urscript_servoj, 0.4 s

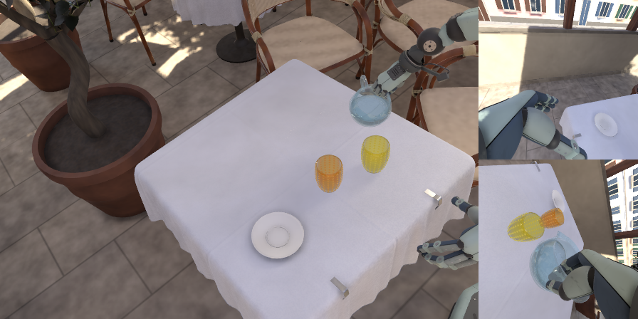R joints 152 21 -41 96 -30 -19 -62, 496 -488 189, 8 -35 -93, 87 48 -10, 0, tips 13 32 104, 17 43 104, 4 43 105, -10 52 101. L joints 161 24 64 99 71 -20 58, 505 96 438, 46 -58 -67, -58 -77 27, 81, tips 13 10 103, 18 -89 104, 3 -89 105, -11 -90 102. Torso joints 623. Camera 695 454 1060, 19 -62 -76, -98 -10 -16
servoj([2.6572, 0.3584, -0.7095, 1.6816, -0.5246, -0.3307, -1.0879]) # right
rq_move(255) # right
set_thumb([0.013, 0.032, 0.104]) # right
set_index([0.017, 0.043, 0.104]) # right
set_middle([0.004, 0.043, 0.105]) # right
set_ring([-0.010, 0.052, 0.101]) # right
servoj([2.8066, 0.4182, 1.1209, 1.7285, 1.2432, -0.3515, 1.0127]) # left
rq_move(0) # left
set_thumb([0.013, 0.010, 0.103]) # left
set_index([0.018, -0.089, 0.104]) # left
set_middle([0.003, -0.089, 0.105]) # left
set_ring([-0.011, -0.090, 0.102]) # left
set_torso([0.623])

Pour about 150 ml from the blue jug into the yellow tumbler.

servoj([2.6171, 0.0695, -0.6812, 1.9072, -0.3465, -0.0571, -1.0707]) # right
set_thumb([0.015, 0.049, 0.097]) # right
set_index([0.016, 0.035, 0.101]) # right
set_middle([0.004, 0.039, 0.102]) # right
set_ring([-0.010, 0.051, 0.102]) # right
servoj([2.8070, 0.4171, 1.1221, 1.7290, 1.2434, -0.3517, 1.0143]) # left
